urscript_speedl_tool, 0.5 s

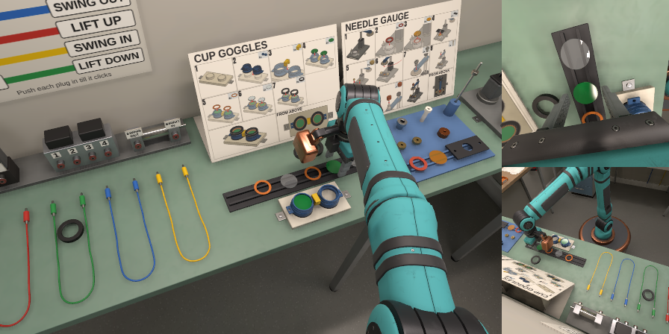R 260 787 606, 0 100 0, 36 0 -93, 60. Camera 821, 3 80 60, 100 -3 0

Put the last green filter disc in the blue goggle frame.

speedl(in_tool([0.001, 0.000, 0.006, 0.00, 0.00, 0.00]), a=5)
rq_move(161)
